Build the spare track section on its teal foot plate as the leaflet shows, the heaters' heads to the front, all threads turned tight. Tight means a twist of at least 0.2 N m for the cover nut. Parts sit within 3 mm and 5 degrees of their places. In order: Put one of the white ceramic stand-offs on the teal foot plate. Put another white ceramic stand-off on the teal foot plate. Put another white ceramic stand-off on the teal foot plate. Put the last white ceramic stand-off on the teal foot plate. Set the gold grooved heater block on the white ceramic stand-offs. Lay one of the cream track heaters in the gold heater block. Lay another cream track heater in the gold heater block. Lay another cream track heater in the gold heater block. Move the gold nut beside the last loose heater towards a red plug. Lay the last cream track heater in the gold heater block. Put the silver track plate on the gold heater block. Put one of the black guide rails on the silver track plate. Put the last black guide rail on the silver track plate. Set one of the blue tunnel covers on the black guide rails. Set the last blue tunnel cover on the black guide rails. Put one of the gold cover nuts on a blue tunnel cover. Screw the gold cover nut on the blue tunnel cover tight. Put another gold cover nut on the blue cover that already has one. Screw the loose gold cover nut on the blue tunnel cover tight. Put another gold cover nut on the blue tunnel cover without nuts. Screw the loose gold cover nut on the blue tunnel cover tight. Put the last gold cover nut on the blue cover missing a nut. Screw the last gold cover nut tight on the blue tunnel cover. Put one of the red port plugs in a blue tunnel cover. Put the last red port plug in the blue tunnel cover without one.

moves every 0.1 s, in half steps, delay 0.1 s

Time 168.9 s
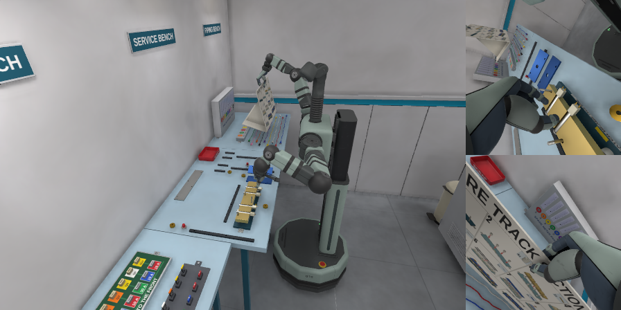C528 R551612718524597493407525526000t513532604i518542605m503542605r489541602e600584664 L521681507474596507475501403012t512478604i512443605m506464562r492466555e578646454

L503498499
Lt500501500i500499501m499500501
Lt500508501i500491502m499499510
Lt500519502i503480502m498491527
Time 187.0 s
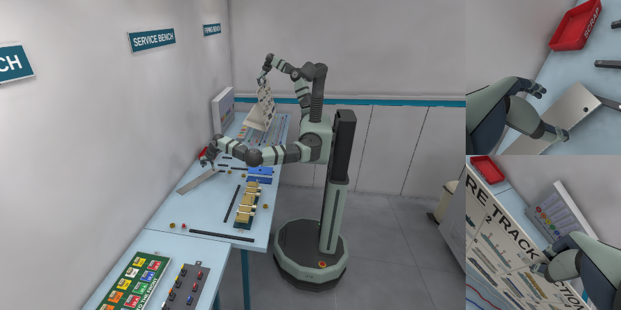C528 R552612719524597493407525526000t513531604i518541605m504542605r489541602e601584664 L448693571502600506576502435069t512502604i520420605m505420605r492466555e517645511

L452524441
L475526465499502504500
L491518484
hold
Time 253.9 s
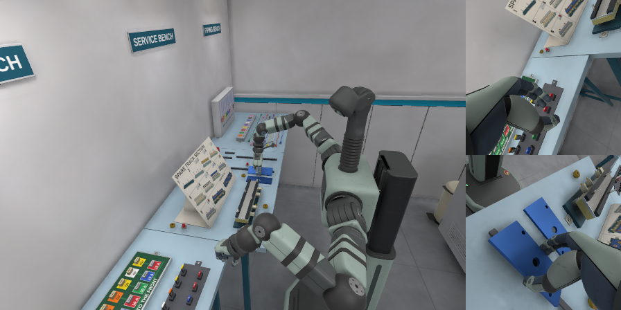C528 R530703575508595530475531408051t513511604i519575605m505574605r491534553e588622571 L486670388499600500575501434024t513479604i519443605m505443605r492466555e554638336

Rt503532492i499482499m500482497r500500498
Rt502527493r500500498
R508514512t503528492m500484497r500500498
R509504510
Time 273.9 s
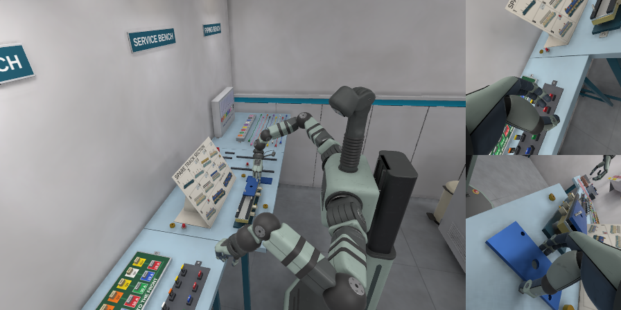C528 R527706553499600499474498404059t513501604i520573605m506573605r492534556e592627574 L487670388499600500575501434024t513479604i519443605m505443605r492466555e554638336

Rt499506500
Rt499507500i500495500m500495500
Rt499502500i500495500m499500500
hold
Rt500508501i499497500m500497500
Rt501523499i499490500m500490499r500500498
Rt502537494i498483498m500484497
Rt502541491i499481497m500482496r500500497
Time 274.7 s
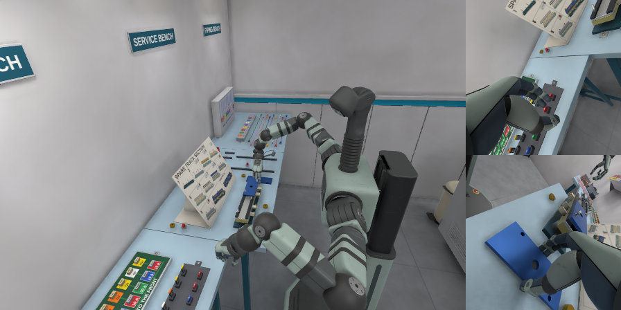C528 R527705554499600499474499404053t513505605i520570605m505570605r492534554e592626574 L487670388499600500575501434024t513479604i519443605m505443605r492466555e554638336

Ri499481497m499482495
Rt502540490i499481497r500500498
Rr500500498
R506510502
R506504502r500500498
R506494502
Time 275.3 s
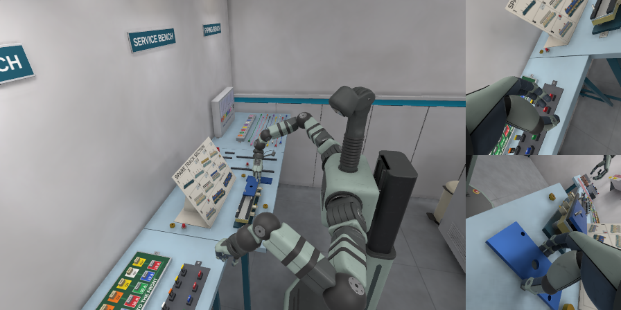C528 R527705554499600499473499404052t513505605i520570605m505570605r492534551e592626574 L487670388499600500575501434024t513479604i519443605m505443605r492466555e554638336

R506480507500504500500m500481495r500500498
R504468517499508502500
R510472542499516502500e523502507
R515484570500526500500r500501499e528512511
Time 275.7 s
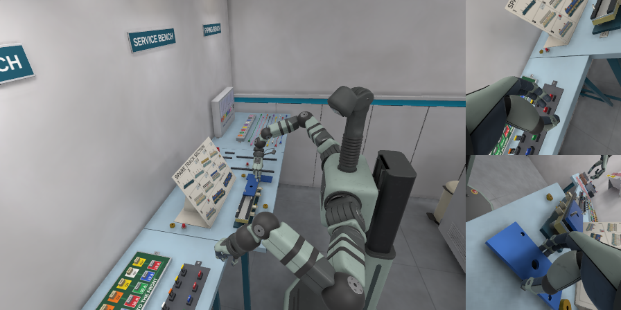C528 R527702556499600499471499404052t513505605i520570605m505570605r492534549e595625574 L486670389499600500575501434024t513479604i519443605m505443605r492466555e554638336

R516492583500532500500
R514496582500532500500
R512500564500526500500
R509502544500518500500r500501499
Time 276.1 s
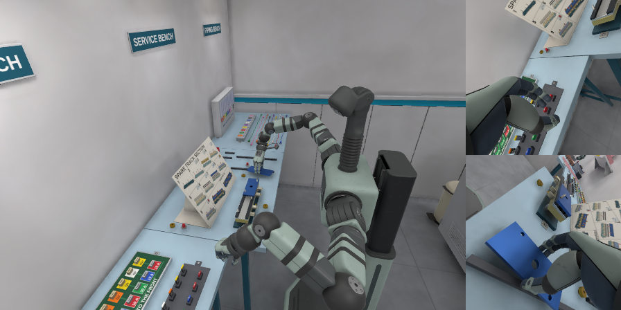C528 R530700574499600499448498414052t513505605i520570605m505570605r492535548e602629576 L486669389499600500575501434024t513479604i519443605m505443605r492466555e554638336

R505500521502510501500
hold
R501498498
hold
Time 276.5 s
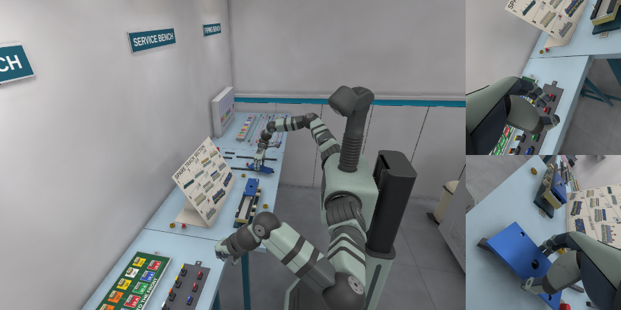C528 R531701578498600499443498418052t513505605i520570605m505570605r492536547e603629577 L486669389499600500575501434024t513479604i519443605m505443605r492466555e554638336

hold
R501504496501500498500
R500512496t502530495i499485498m500486497
Rt500511500i499495500m500495500
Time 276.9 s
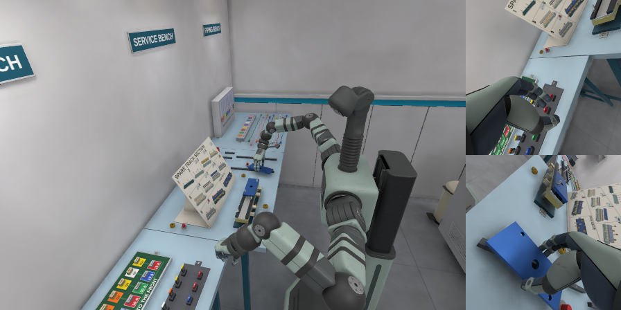C528 R531702578499600500443499418052t513505605i520570605m505570605r492536547e602629576 L486669389499600500575501434024t513479604i519443605m505443605r492466555e554638336

R501502498t500499500i500501500m499500500
R503500499m500501500
Ri500501500
Rt500501500i500501500m500501500
Rt500498500i500503500m500503500
Rt500494500i500506500m500507500r500499502
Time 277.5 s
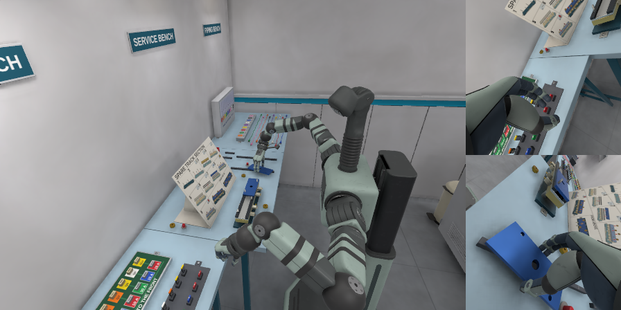C528 R531703578499600500443499418057t513503604i520572605m505572605r492536547e602629577 L486670389499600500575501434024t513479604i519443605m505443605r492466555e554638336

Ri500507500m500508500r500499504
Rt500498500i500504500m500504500r500500505
Rt500501500r500499505
R504502501t500502500r500499504
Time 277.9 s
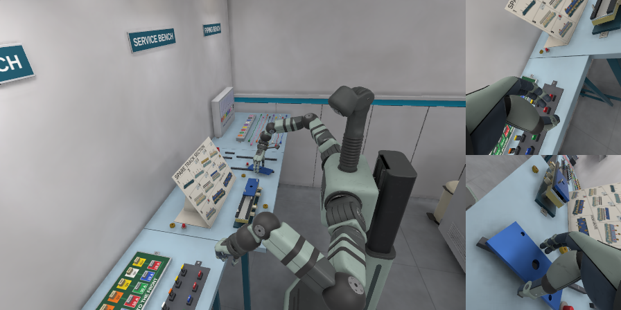C528 R531703578499600500443499418068t513498605i520579605m505579605r492535552e602629576 L486670389499600500575501434024t513479604i519443605m505443605r492466555e554638336

R506506502t500502500r500499503
hold
hold
hold
